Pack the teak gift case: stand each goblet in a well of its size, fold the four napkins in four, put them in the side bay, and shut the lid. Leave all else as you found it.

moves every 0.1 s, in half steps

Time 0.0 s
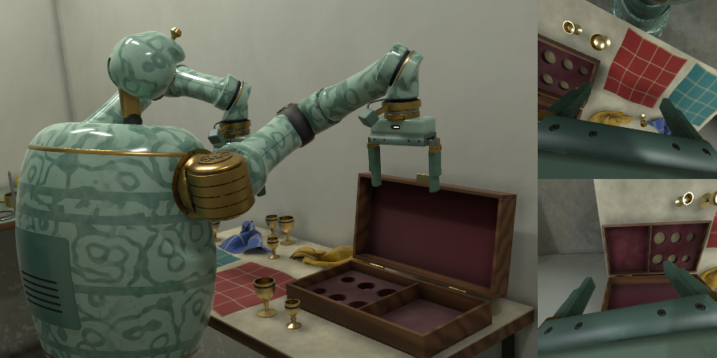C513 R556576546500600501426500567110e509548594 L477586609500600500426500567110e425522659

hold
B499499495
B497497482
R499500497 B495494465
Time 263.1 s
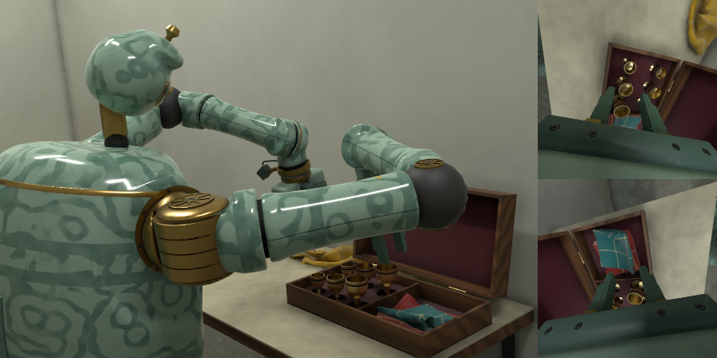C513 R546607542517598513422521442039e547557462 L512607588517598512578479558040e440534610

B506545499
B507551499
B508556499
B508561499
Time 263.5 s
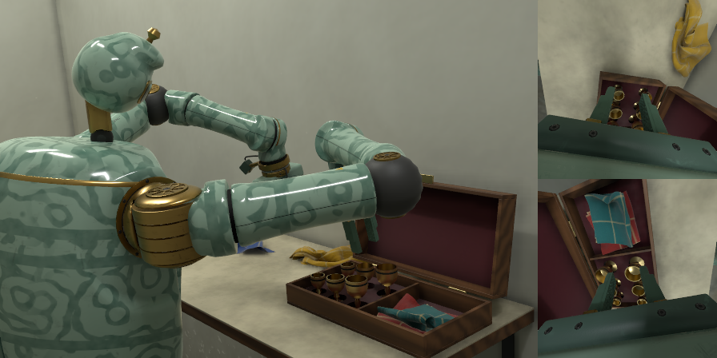C513 R536607561517598513421521442039e537557480 L501607608517598512579479558040e430534628

B509564500
L498498499 B510569499
B510570499
B509571499
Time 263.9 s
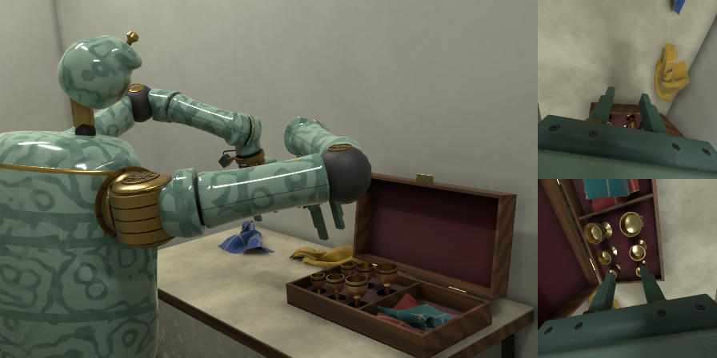C513 R522607587517598513421521442039e523557505 L488607634517598512579479558040e417534654

B510573499
B510573499
B510572499
B509569499
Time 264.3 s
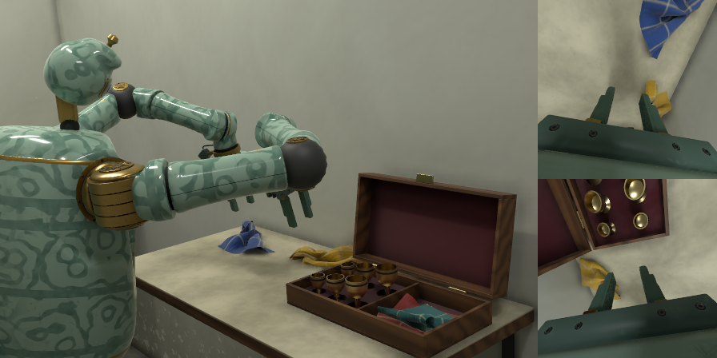C513 R507607615517598512421521442039e508557532 L473607661517598512579479558040e402534681

B509566499
B509564499
B508560500
B507556500
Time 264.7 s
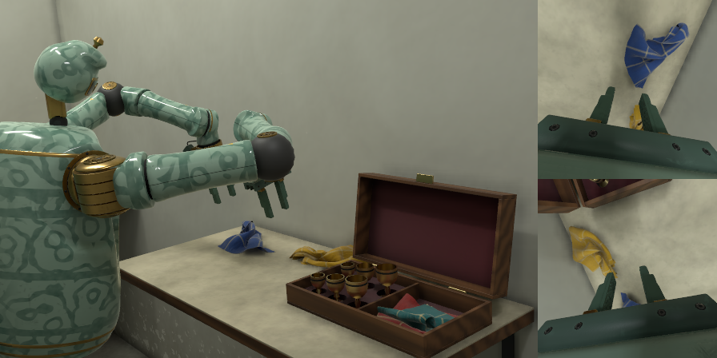C513 R494607638517598512421521442039e495557556 L460607684517598512579479558040e389534706

B507550499
B506544499
B505537500
B504531500
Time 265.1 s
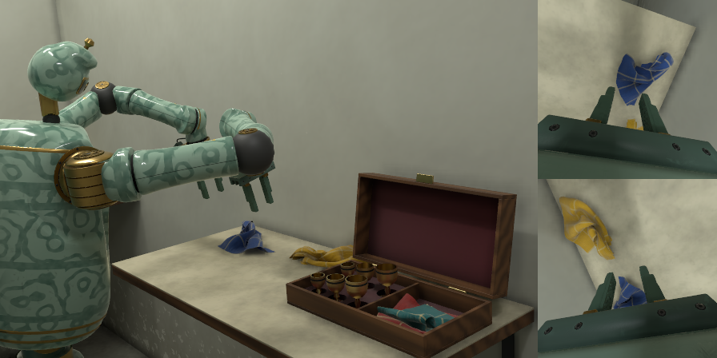C513 R486607654517598512421521443039e486557573 L452607700517598512579479558040e380534723

B504524499
B502516499
B501508500
hold
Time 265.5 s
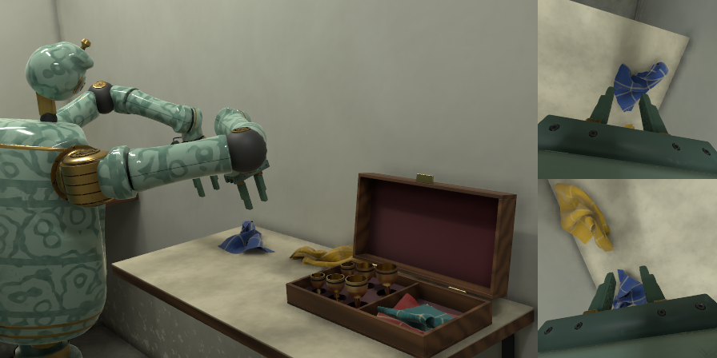C513 R483607659517598512421521443039e482557580 L449607705517598512579479557040e377534729

hold
hold
hold
hold
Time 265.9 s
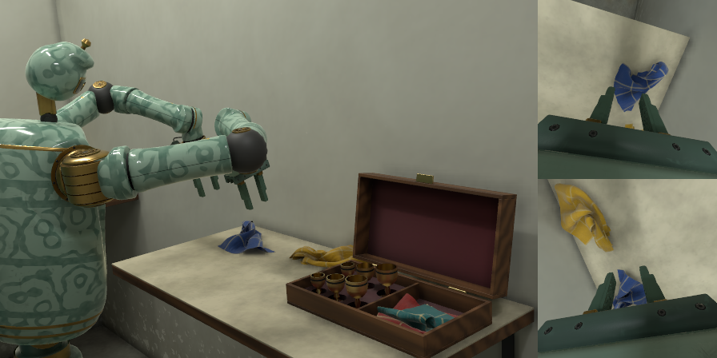C513 R483607659517598513421521443039e482557580 L449607705517598512579479557040e377534729

hold
hold
L500502500500504500500
L500506500499508502500
L502514501501514503500
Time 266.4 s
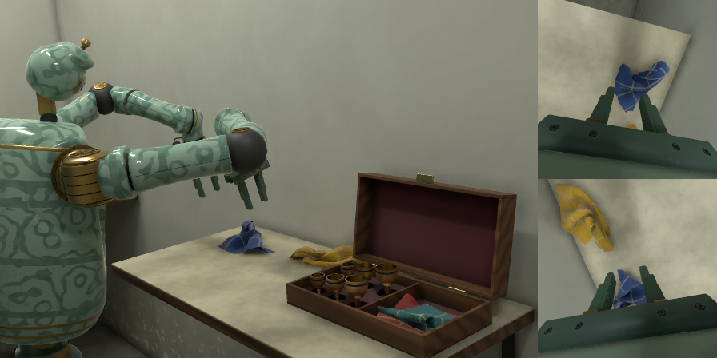C513 R483607659517598513421521443039e482557580 L449608705517598511582480554040e377535730

L506520501500520504497
L506526501499526506500
L506528501499530506500
L508528502499532506500
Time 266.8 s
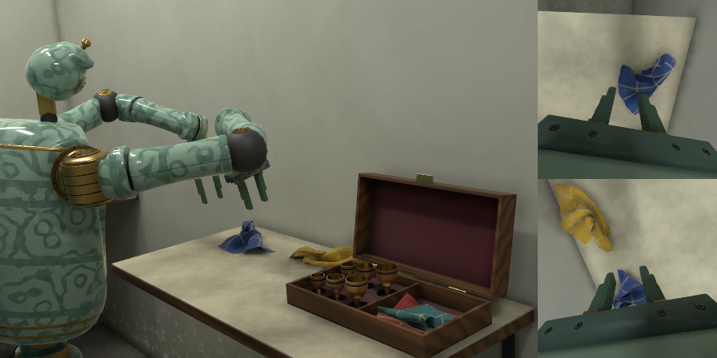C513 R483607659517598513421521443039e482557580 L451614706514599507592484537037e379541731

L508528502499532506500
L505530503502530505500
L505530503502532505497
L508528502499532506500
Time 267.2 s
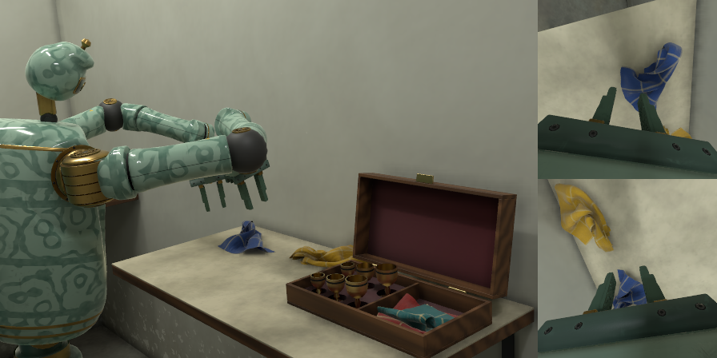C513 R483607659517598513421521443039e482557580 L453620706511599505598489514034e381548731

L508530502499530506500
L508530502499532506500
L507530504499532506500
L505530503499532506500
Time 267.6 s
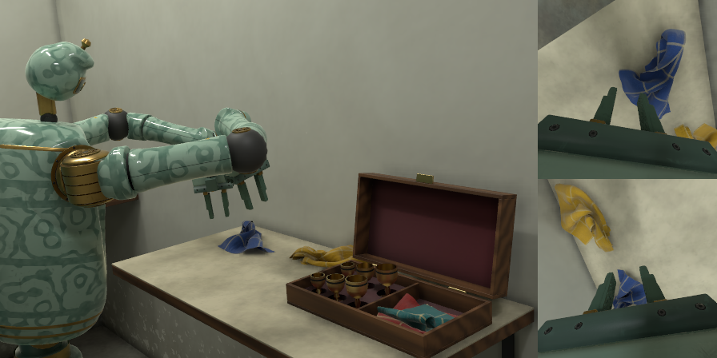C513 R483607659517598513421521443039e482557580 L454626707507600502600493494034e384555730

L505528503500532504497
L508528502502530505500
L508528502501530507500
L505526503500528504500
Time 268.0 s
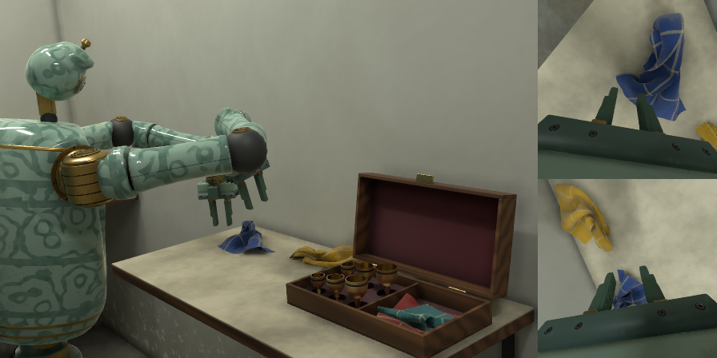C513 R483607658517598513421521443039e482557580 L456633708502600500595498468031e387561728

L504522502500524504500
L504516502501516503500
L502508501499510502500
hold
